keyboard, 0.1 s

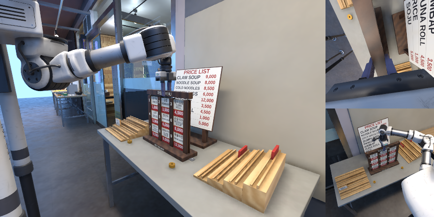R 19 77 858, 1 100 1, 80 -1 61, 28. Base. Camera 391, 0 18 98, 100 1 0

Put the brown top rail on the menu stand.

> x28
